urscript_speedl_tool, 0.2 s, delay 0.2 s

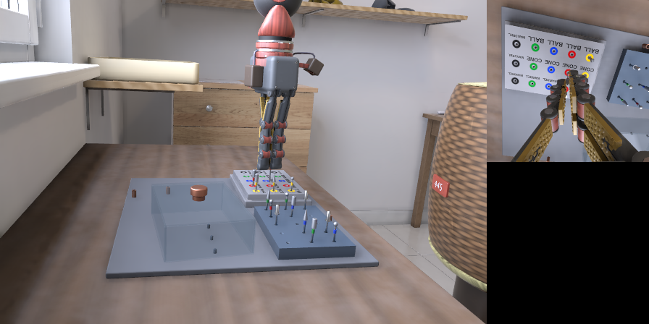R 53 170 714, 1 100 0, 40 -1 -92, 4. Camera 251, 1 24 97, 100 -6 0

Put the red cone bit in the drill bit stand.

speedl(in_tool([0.002, 0.000, 0.039, 0.00, 0.00, 0.00]), a=5)
rq_move(255)
